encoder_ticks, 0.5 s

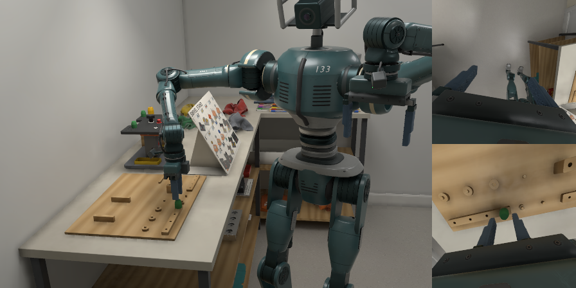R joints 88 64 -113 108 81 -67 111, 406 -317 73, 0 0 -100, -90 -43 0, 36. L joints 131 51 -116 86 -66 99 -149, 476 325 392, 0 0 -100, 0 -100 0, 110. Torso joints 491. Base. Camera 1353 554 673, -76 -56 -32, -58 81 -4
3048,2777,763,3278,2966,1285,3310,36,3533,2633,733,3025,1292,3176,350,110,491,0,0,2048

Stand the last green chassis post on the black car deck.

3014,2763,758,3256,2946,1318,3314,32,3533,2633,734,3025,1292,3176,350,110,491,0,0,2048
